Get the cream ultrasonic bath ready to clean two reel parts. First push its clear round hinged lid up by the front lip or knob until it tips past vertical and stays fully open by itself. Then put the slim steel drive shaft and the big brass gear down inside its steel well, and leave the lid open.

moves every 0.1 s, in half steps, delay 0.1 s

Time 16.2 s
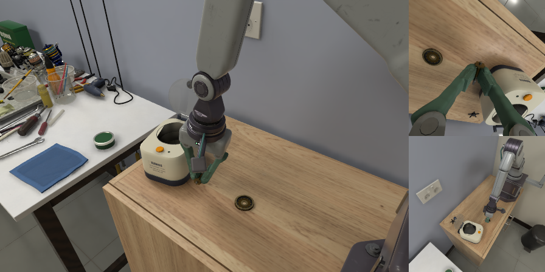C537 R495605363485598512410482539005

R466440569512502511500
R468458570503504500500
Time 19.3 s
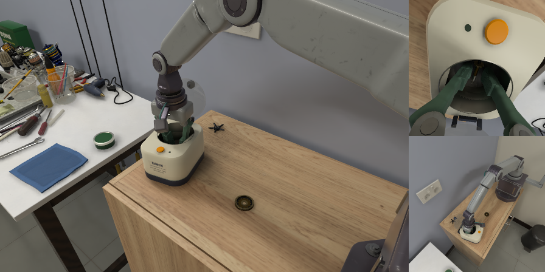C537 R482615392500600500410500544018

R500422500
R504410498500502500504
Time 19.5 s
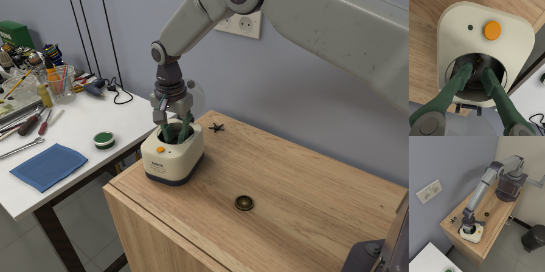C537 R482609392500600500410500544018

R513426492504506505500
R523452484510510510508
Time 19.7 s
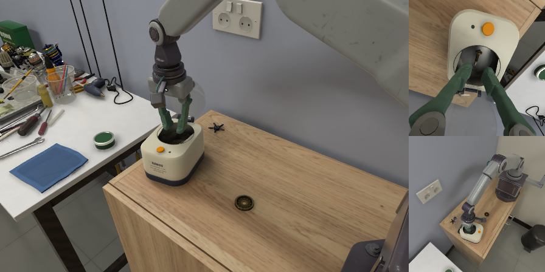C537 R483597392498600502411497546022

R531476477512514514500
R534490473513516516506
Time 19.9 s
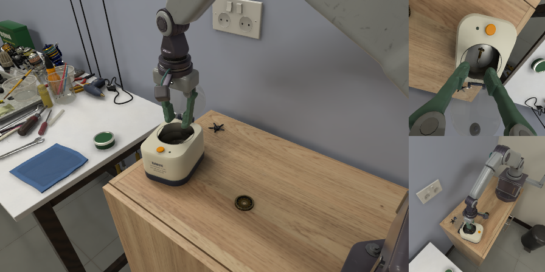C537 R486594389493599507414490550027

R538496470515518518500
R541498470515518518507
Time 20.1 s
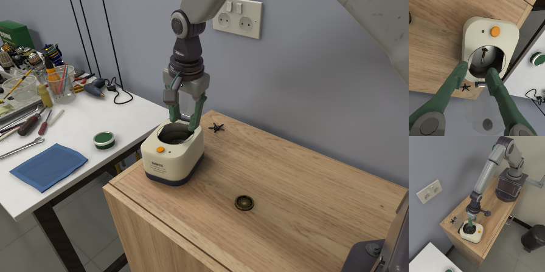C537 R490593386487598514419481555033

R546504473513518519500
R551508477515518518505
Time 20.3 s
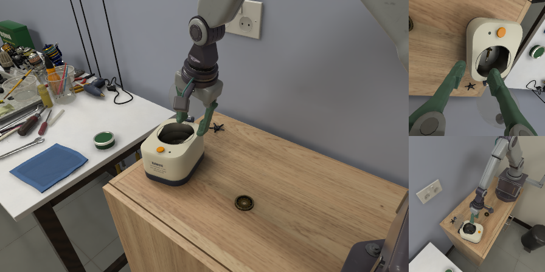C537 R495594383481596520424472559040

R551512477512516518500
R547514472506512519505
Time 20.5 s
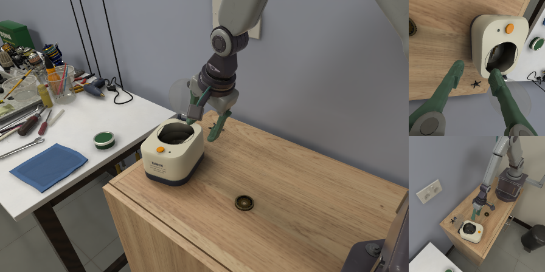C537 R501595380475593526430464562045

R544516465498508523500
R538520453489504526500
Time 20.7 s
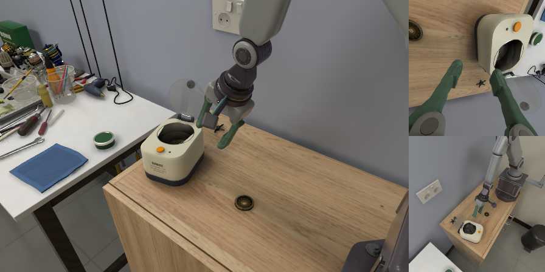C537 R506596377468591527436458564050

R533524453482506526500
R528526464476508524504
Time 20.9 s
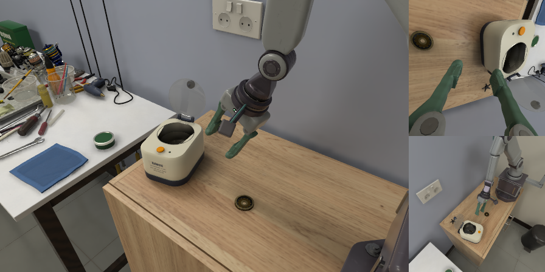C537 R510599371460589522442456569050

R527526472474508523500
R524524476472510522500
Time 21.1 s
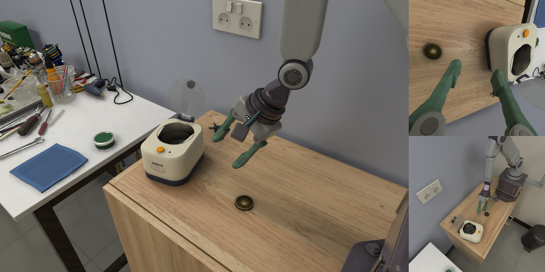C537 R512601369454587517447458573054

R521520481471512521500
R520518482471512521503
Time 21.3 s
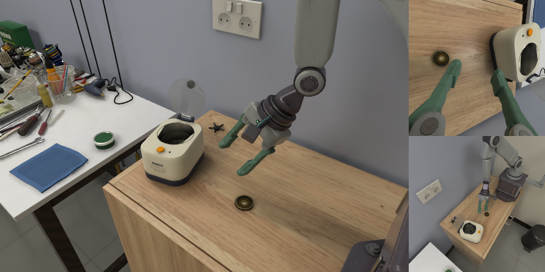C537 R514603366447584510454462580054

R520518482472512519500
R519516484472512519500
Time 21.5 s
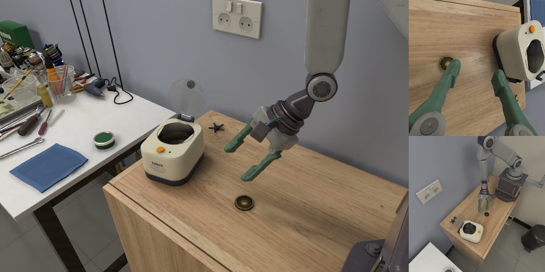C537 R517606364439580502462469587057

R517516483472512519500
R517516483472512519503
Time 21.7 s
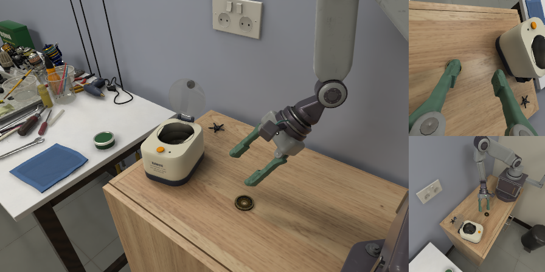C537 R518607362435576498467475591057

R518514485472512519500
R518514485472512519500
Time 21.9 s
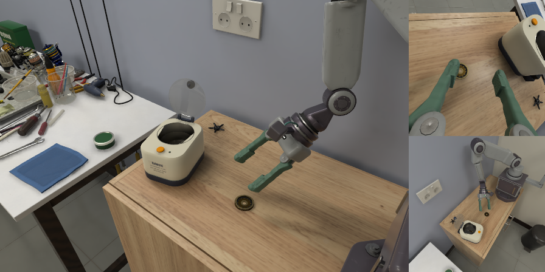C537 R521609360428568492475485595060

R517516483473510518500
R517514483474506516500
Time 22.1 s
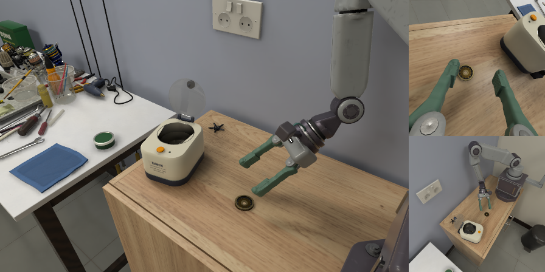C537 R522610359424563489478491597060

R512508489483502510500
hold
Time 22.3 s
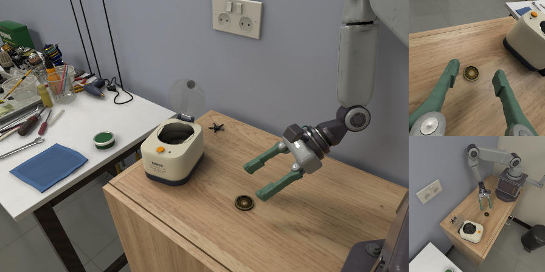C537 R524611357420557484481500598060

hold
R485516497500502500500
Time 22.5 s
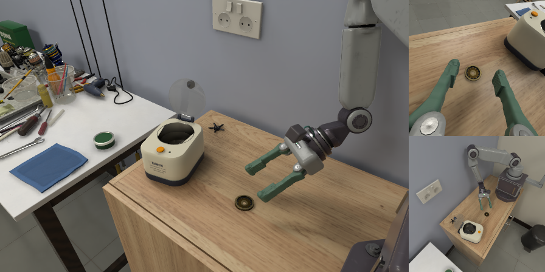C537 R524611357419557484480500598060

R473532493497502500497
R472540490500502500500
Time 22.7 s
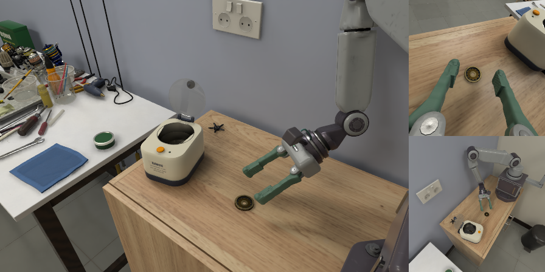C537 R521615356419557484481501598057

R476542493
R483538496501500498500
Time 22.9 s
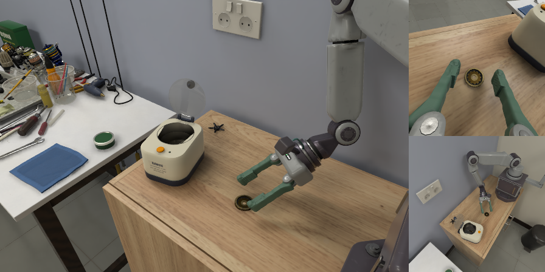C537 R518620355419557485482500598057

R494528498
R498516499
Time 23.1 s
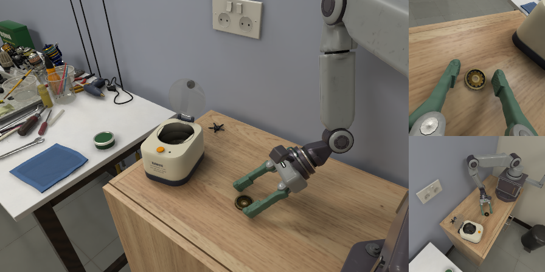C537 R518622355419557485482500598057

R500510500
hold
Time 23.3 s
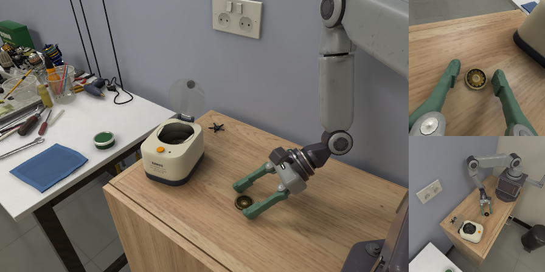C537 R518623355419557485482500598057

hold
R502506501501500498494
R503502500501500498490
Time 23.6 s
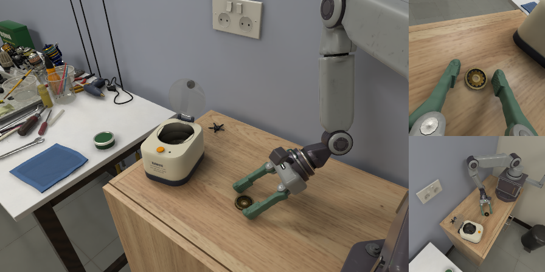C537 R518623355419557485482500598057

R503506500501500498490
R500510503501500498487
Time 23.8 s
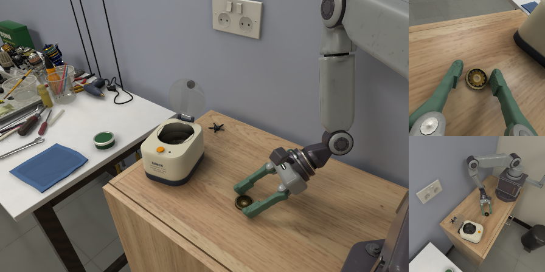C537 R518623355419557485482500598048

hold
hold
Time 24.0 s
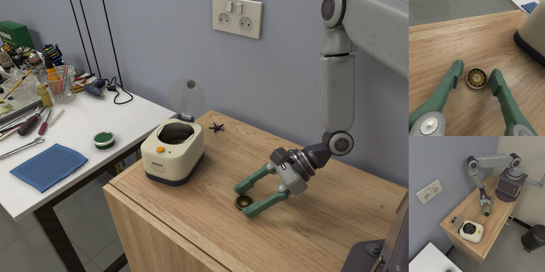C537 R518623355419557485482500598047

hold
R500510503
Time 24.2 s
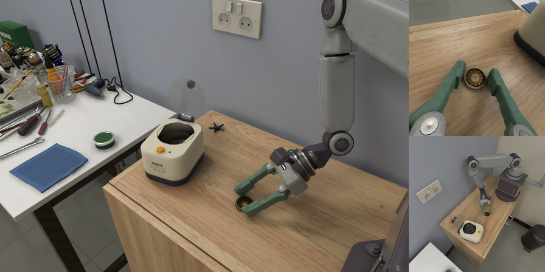C537 R518623355419557485482500598040

hold
R500510503501500498494
hold
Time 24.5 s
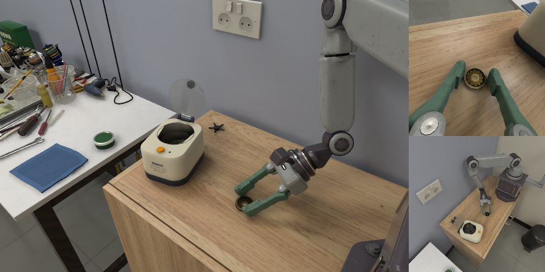C537 R518623355419557485482500598040

hold
R500498503
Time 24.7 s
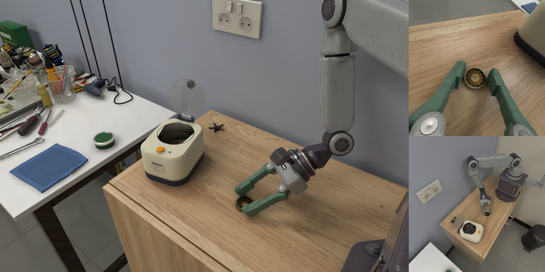C537 R518623355419556484481500598040

R500484503
R499468502501500498500
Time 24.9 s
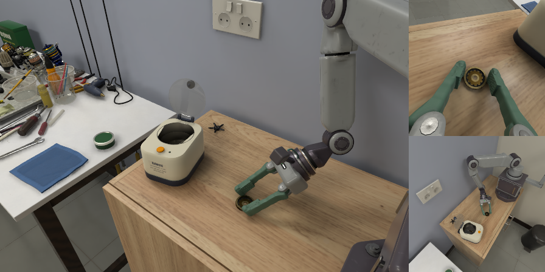C537 R518621355420557485482500598040

R498458503502500497500
R489458512509502487500
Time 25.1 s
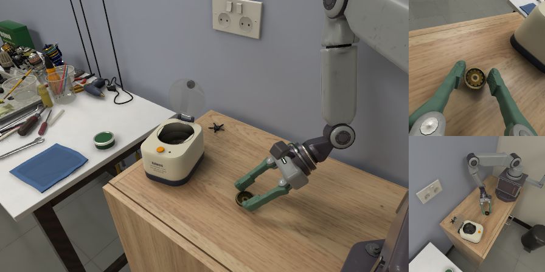C537 R518617355420559486482499598040

R483462520517504475500
R479466522521502471500
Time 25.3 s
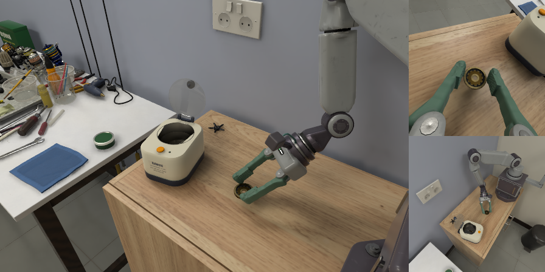C537 R516613357426567491483495598040

R479470522522502472500
R478472524522504472500
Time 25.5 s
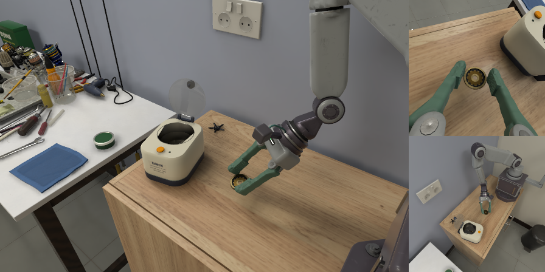C537 R514609360434575497482488598040

R479472527524506470500
R475468529524508473500
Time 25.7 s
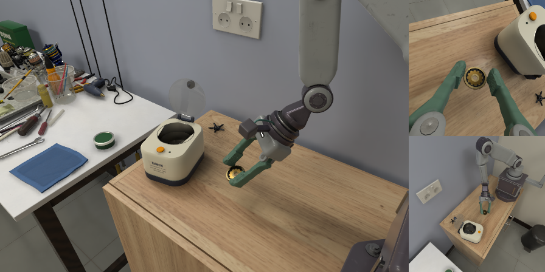C537 R512607362441581503482484597040

R474464530521512473500
R475462539517520475500
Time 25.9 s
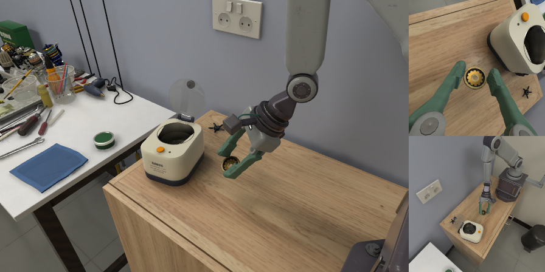C537 R509604365450586512483477596040

R476464544514528480500
R473470545506532485500
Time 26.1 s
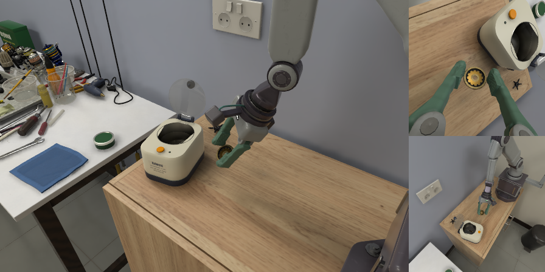C537 R506599371461589523492472596040

R469474544498534486500
R464476538489534488500
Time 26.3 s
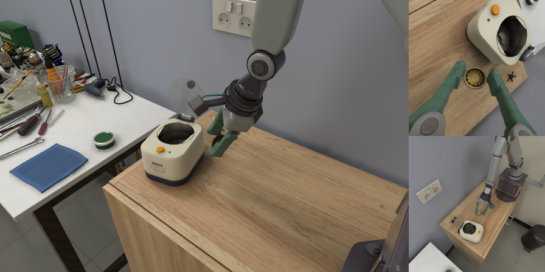C537 R503596376470591527503472596040

R458480532482532490500
R456484528480528491500
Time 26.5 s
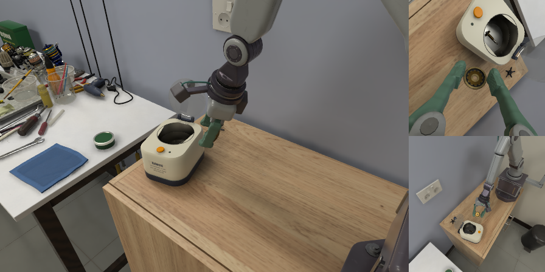C537 R498594379477594524514478597040

R457490526478526489500
R460496528479524488500
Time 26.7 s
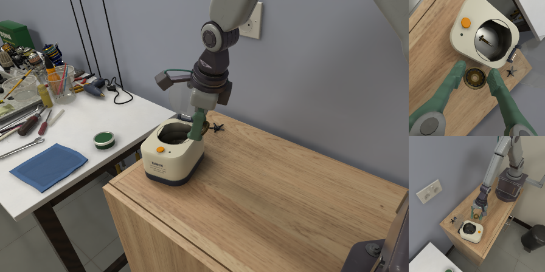C537 R493592382483597518523486596040

R463500532479522488500
R464502533482520487500
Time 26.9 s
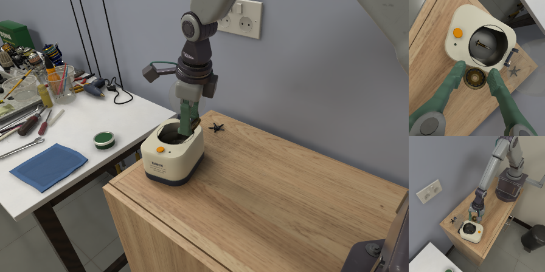C537 R489592386489599511530493595040

R467504533483518486500
R473502528486516488500
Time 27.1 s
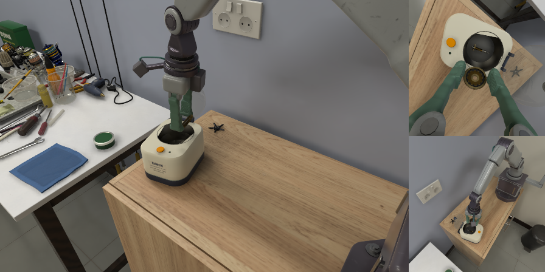C537 R485593389495600505537497593040

R478502521490514490500
R486500512
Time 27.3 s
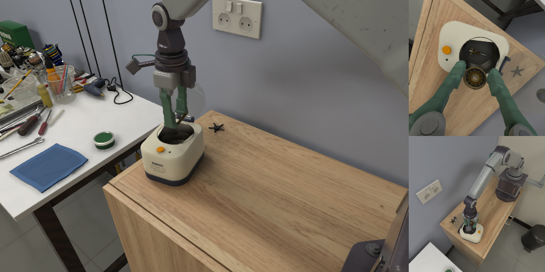C537 R483593391498600502540499591040

R497500505498502499500
hold
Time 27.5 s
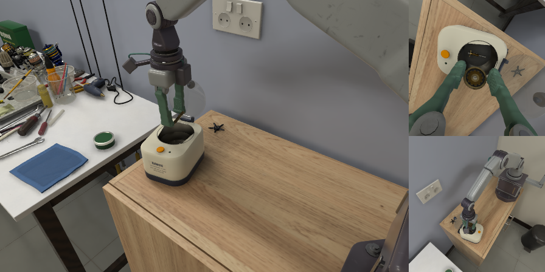C537 R482593392500600500542500591040

hold
R499518502
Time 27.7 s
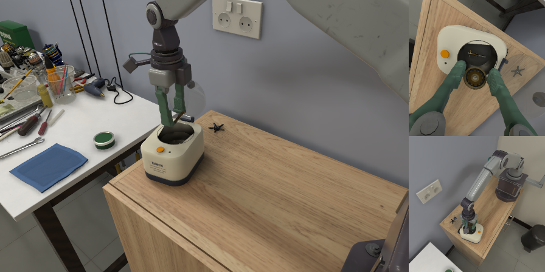C537 R482593392500600500542500591040

R499538502
R500550500
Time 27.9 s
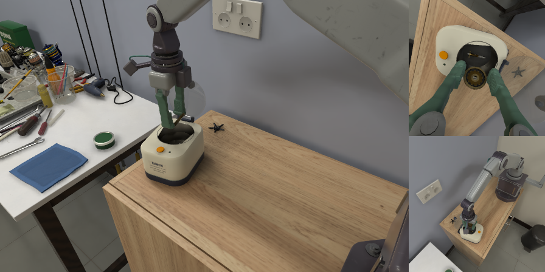C537 R482597392500600500542500591040

R500550500
R499546502
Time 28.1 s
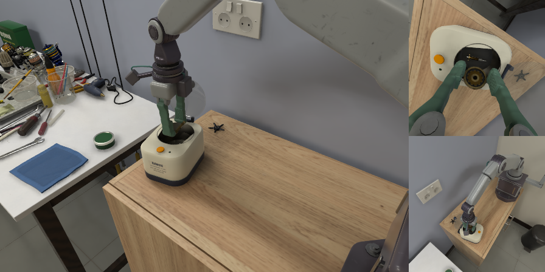C537 R482603392500600500542500591040

R500540500
R500530500
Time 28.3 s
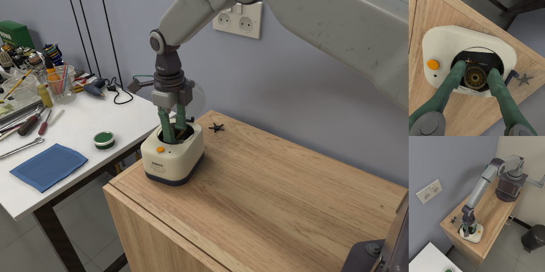C537 R482608392500600500542500591040

R500522500500500500510
R499512502500500500505
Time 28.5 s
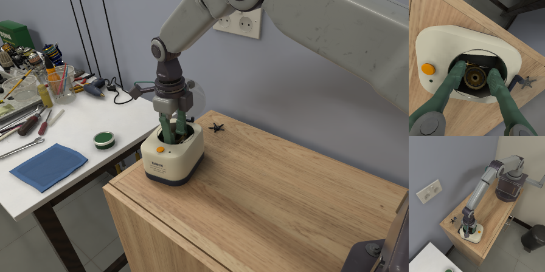C537 R482610392500600500542500591040

R500504500
hold
